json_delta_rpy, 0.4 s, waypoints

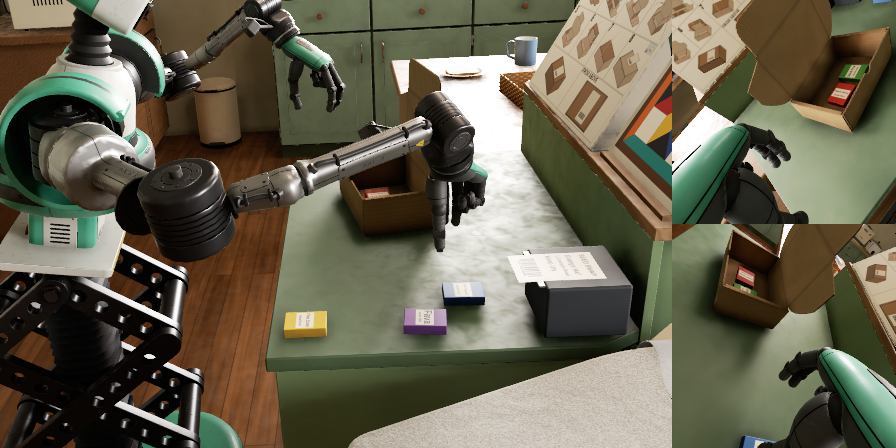R 593 -288 91, 0 0 -100, 41 91 0, 71, tips 15 4 125, 24 90 125, 7 90 125, -10 40 66, -22 39 60. L 454 247 147, 0 0 -100, -90 44 0, 57, tips 15 -11 125, 24 -83 126, 6 -83 125, -10 -40 66, -21 -39 60. Base. Camera 336 -1266 567, 9 90 -42, 99 -12 -5

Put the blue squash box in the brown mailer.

{"right": {"position": {"x": 15.7, "y": -50.8, "z": -29.4}, "rotation": {"roll": -0.1, "pitch": -0.4, "yaw": 13.8}, "thumb": {"thumb_x": 0.0, "thumb_y": 0.4, "thumb_z": 0.0}, "index": {"index_x": 0.0, "index_y": -1.0, "index_z": 0.0}, "middle": {"middle_x": 0.0, "middle_y": -1.0, "middle_z": 0.0}, "ring": {"ring_x": 0.0, "ring_y": 0.0, "ring_z": -0.3}, "little": {"little_x": 0.2, "little_y": 0.0, "little_z": 0.1}}, "left": {"position": {"x": 0.1, "y": 0.0, "z": -0.1}, "thumb": {"thumb_x": 0.2, "thumb_y": 0.2, "thumb_z": 0.0}, "index": {"index_x": 0.7, "index_y": -0.6, "index_z": 0.0}, "middle": {"middle_x": 0.0, "middle_y": 0.5, "middle_z": 0.5}, "ring": {"ring_x": -0.1, "ring_y": -0.1, "ring_z": -0.6}, "little": {"little_x": 0.3, "little_y": 0.0, "little_z": 0.1}}, "base": {"forward": 0.0, "left": -0.1, "turn_left": 0.0}}
